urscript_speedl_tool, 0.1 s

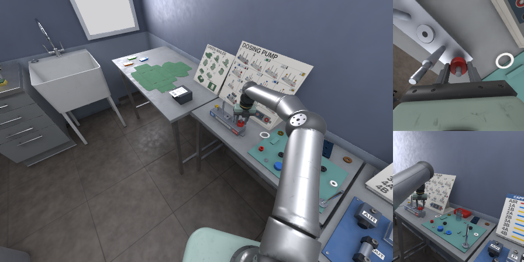R 261 655 666, 0 100 1, 100 0 -5, 41. Base. Camera 729, 0 74 67, 100 0 0

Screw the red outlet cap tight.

speedl(in_tool([0.002, 0.002, -0.007, -0.01, 0.00, 0.31]), a=5)
rq_move(171)
set_base([0.000, 0.000, 0.00])
